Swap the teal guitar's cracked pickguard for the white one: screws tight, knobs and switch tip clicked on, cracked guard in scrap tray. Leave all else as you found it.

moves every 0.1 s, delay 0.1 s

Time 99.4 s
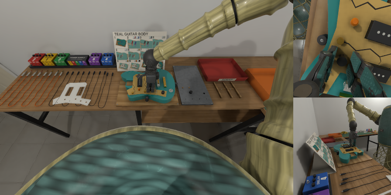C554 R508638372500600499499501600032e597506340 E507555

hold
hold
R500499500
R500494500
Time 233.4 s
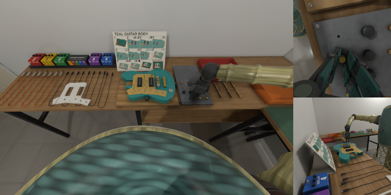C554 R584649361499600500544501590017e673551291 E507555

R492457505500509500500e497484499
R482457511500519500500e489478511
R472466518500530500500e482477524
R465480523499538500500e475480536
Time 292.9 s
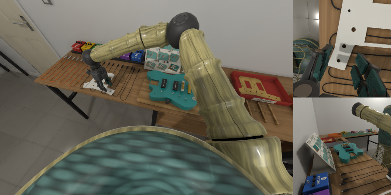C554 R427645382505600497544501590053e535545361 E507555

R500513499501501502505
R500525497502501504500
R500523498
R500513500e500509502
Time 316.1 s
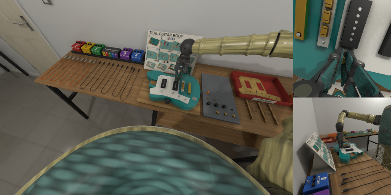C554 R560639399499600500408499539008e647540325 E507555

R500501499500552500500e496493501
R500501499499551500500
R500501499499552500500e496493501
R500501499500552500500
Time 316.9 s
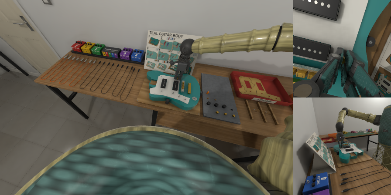C554 R560639399499600500538500592008e643533326 E507555

R500501500499552500500e494492502
R500501500500552500500
R500501500500551500500e493489501
R500501500500551500500
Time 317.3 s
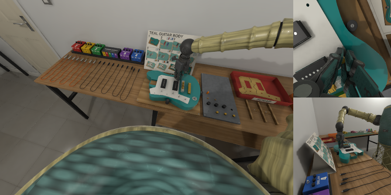C554 R560639399499600500592501539008e640528326 E507555

R500501500500551500500e491487501
R500501500500551500500e491488501
R500501500500551500500e490487501
R500501500500552500500e489486502
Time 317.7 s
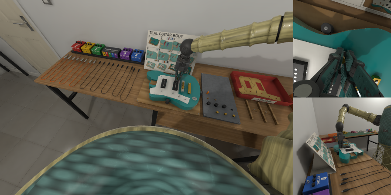C554 R560639399499600500593501463008e637523326 E507555

R500501500500552500500
R500501500500553500500e485483502
R500501500499554500500
R500501500499553500500e483483502
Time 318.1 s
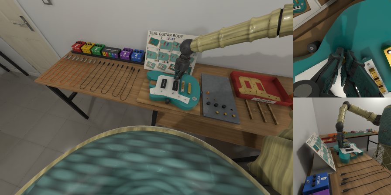C554 R560639399499600500537500407008e631516327 E507555

R499501500500552500500e482483502
R500501500500537499500
R500501500500515499500
R500501500500503500500
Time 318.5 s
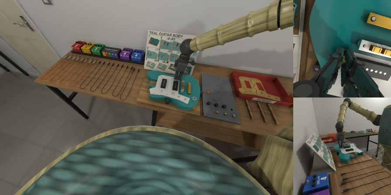C554 R560639399499600500467500405008e624508328 E507555

hold
R500501500500499500510
R499501500500499500507
hold
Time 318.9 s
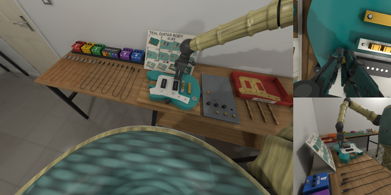C554 R560639399499600500464500407014e623508327 E507555

R499496500500484500500e508506498
R500491500500462500500e518512495
R501491500500450500500e521516495
R500496499500447500500e518518498
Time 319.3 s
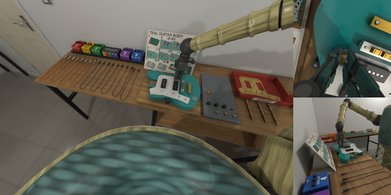C554 R560637399499600500492500400015e627510326 E507555

R499500500500447500500e516518499
R499500500500447500500e514518499
R500500500500448500500
R500500500500448500500e512516499
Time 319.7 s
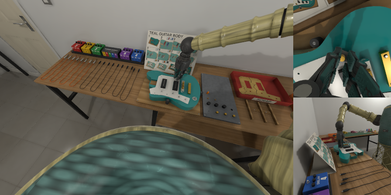C554 R560636399500600500567500425015e634518326 E507555

R499499500500448500500
R499500500500448500500e510515500
R500500500500449500500
R500500499500450500500e508513499
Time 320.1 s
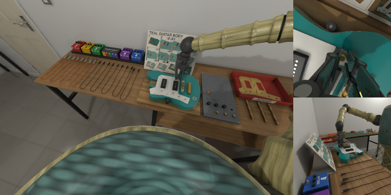C554 R560636399500600500600500496015e639525325 E507555

R499500500500450500500
R500500500500450500500e507514500
R500500500500450500500
R500501499500449500500e506512500
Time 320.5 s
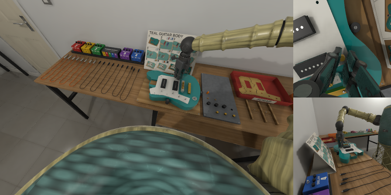C554 R560636399500600500575500566015e642530325 E507555

R499500500500449500500
R499500500500450500500e505509499
R499499500500450500500e506511499
R500500499500450500500
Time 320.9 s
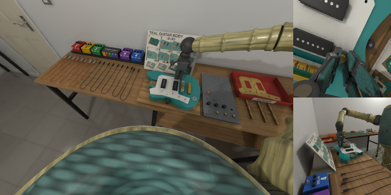C554 R560636399500600500507500600015e644534325 E507555

R500500500500450500500e505510499
R499500500500449500500
R499500500500450500500e503508500
R500500500500450500500
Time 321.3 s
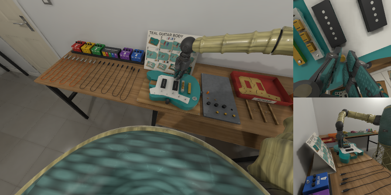C554 R560636399499600500435500576015e646538325 E507555

R500504500500450500500e504510500
R500508500500449500500e504514501
R500509500500461500485
R500504500500482500500
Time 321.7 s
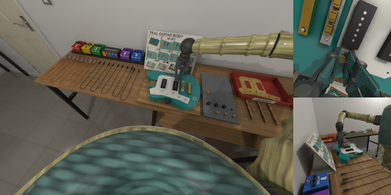C554 R560638399500600500400500509015e648543325 E507555

R499499499500496500500
R500499499
R500499499500512500500
R500499499500533500500e498495500
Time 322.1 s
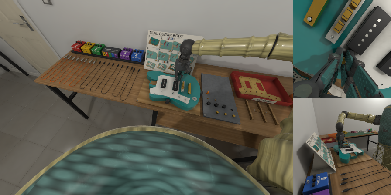C554 R560640399499600500400499493008e648544325 E507555

R500499499500547500500e498495500
R500499499500551500500
R500499499500552500500e496492501
R500499499500552500500e496493501
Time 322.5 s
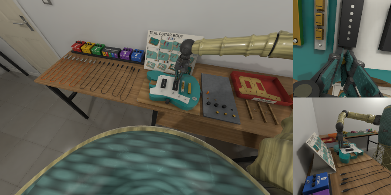C554 R560639399499600500414499551008e647541325 E507555

R500499499500551500500e496493501
R500499499500551500500e496493501
R500499499500552500500
R500499499500552500500e495491501
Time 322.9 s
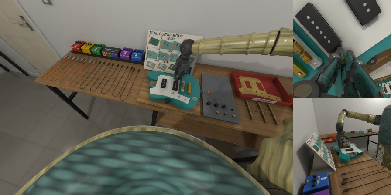C554 R560639399499600500475500597008e645538325 E507555

R500499500500552500500
R500499500500552500500e495491501
R500499499500551500500
R500499499500551500500e494490501
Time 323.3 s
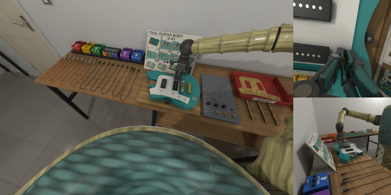C554 R560639399499600500551500586008e643534326 E507555

R500499499499551500500
R500499500500551500500e494490501
R500499500500551500500
R500499500500551500500e492488501
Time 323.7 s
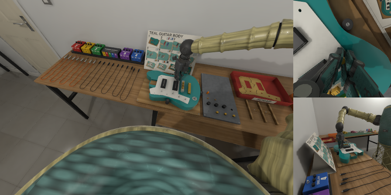C554 R560640399499600500597501526008e641530326 E507555

R500499500500551500500e492488501
R500499500500550500500e491487501
R500499500500551500500e490486501
R500499500500551500500e490486501
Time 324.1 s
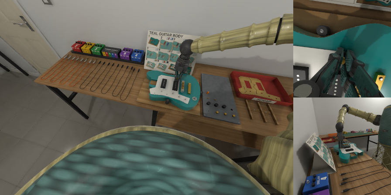C554 R560640399499600500587501451008e637524327 E507555

R500499500500551500500
R500499500500552500500e486483501
R500499500500553500500e486484501
R500499500500553500500e484483501
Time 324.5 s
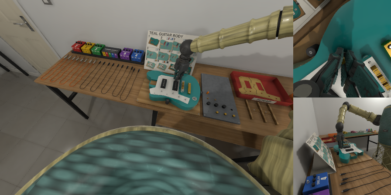C554 R560640399499600500526500403008e632517327 E507555

R500499500500545500500
R500499500500524500500e492492501
hold
hold
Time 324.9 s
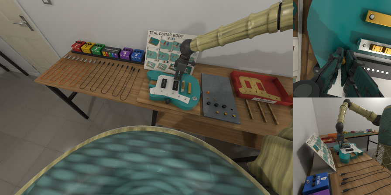C554 R560640399499600500465500406008e627511327 E507555

R500499500500500500500
R499499500500500500510
R499499500500500500507
R500497500499491500500
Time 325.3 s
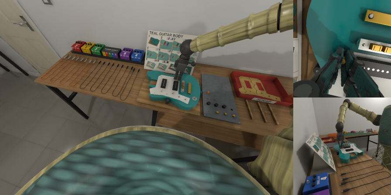C554 R560640399499600500465500406010e627511327 E507555

R500493500499471500500e511508497
R500490500500454500500e517513495
R500494499500448500500e517516496
R500499499500447500500e515518499
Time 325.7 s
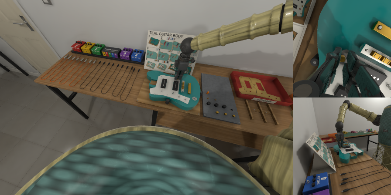C554 R560637399499600500504500400015e631514326 E507555

R499500500500447500500e514517499
R499500500500448500500e512516499
R500500500500448500500
R500500500500447500500e510514499
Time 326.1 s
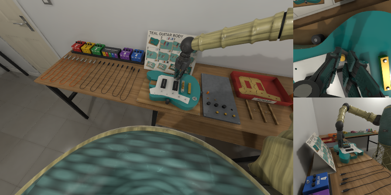C554 R560636399500600500575500434015e637522325 E507555

R500500500500448500500e510515499
R500500499500449500500e509514499
R499500500500450500500
R499500500500450500500e506511500
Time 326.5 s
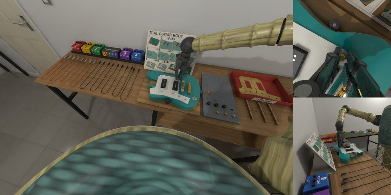C554 R560636399500600500600500508015e641528325 E507555

R499500500500450500500e507514500
R500500500500450500500
R500500500500449500500e505511500
R499500499500449500500
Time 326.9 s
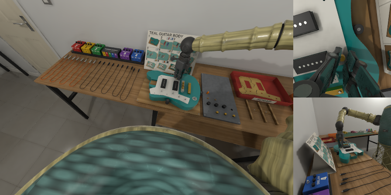C554 R560636399500600500567501575015e643532325 E507555

R500500500500450500500e505509499
R500499500500450500500
R500500500500450500500e505510499
R499500500500450500500
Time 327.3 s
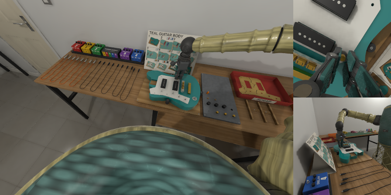C554 R560636399500600500495500600015e645536325 E507555

R499500499500450500500e503508500
R499499500500450500500e505510499
R500500500500450500500
R500502500500450500500e503508500
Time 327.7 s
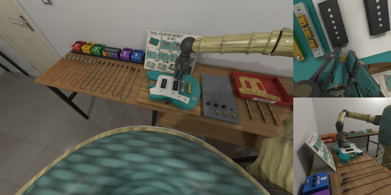C554 R560636399500600500427500568015e647540325 E507555

R500507499500449500500
R500510500500454500485e503512501
R499506500500473500500
hold
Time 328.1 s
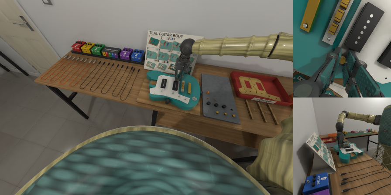C554 R560639399500600500400500500010e648545325 E507555

hold
R500502499500505500500
R500502499500524500500
R500502499500543500500e497495501
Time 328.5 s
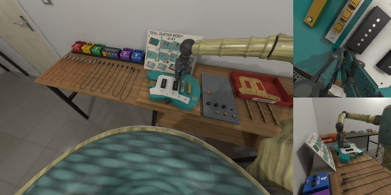C554 R560639399499600500400499495008e648545325 E507555

R500502499499551500500
R500502499499552500500e497494501
R500502499500552500500e498496501
R500502499500552500500
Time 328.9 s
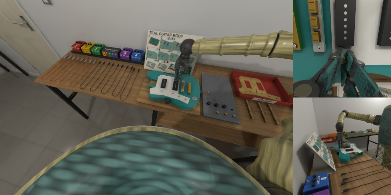C554 R560639399499600500421500561008e647542325 E507555

R500502499500552500500e496493501
R500502499499552500500
R500502499500553500500e496493501
R500502499500552500500
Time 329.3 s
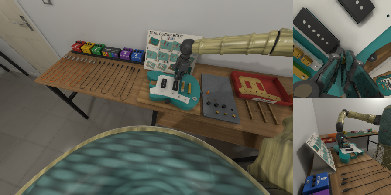C554 R560639399499600500486500599008e646538325 E507555

R500502500500552500500e496493501
R500502500499552500500
R500502500499552500500e495491501
R500502499500552500500e495492501
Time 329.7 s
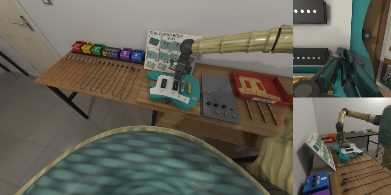C554 R560639399499600500559500580008e644535326 E507555

R500502499500552500500
R500502499500552500500e493490502
R500502500500553500500
R500502500499553500500e493490502
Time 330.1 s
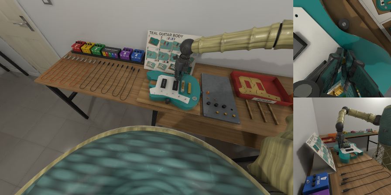C554 R560639399499600500599501516008e642530326 E507555

R500502500499552500500
R500502500500552500500e492488501
R500502500500552500500e492489501
R500502500500551500500e491488501
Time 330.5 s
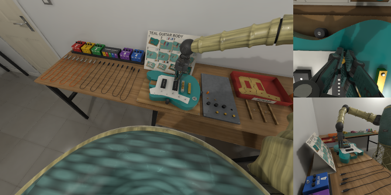C554 R560639399499600500581501441008e638525326 E507555

R500502500500552500500e489487502
R500502500500552500500
R500502500500553500500e486483502
R500502500500552500500e485484502
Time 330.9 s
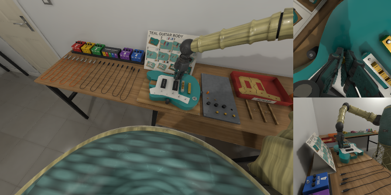C554 R560639399499600500516500401008e633519327 E507555

R500502500500536500500
R500501500499515500500
hold
hold
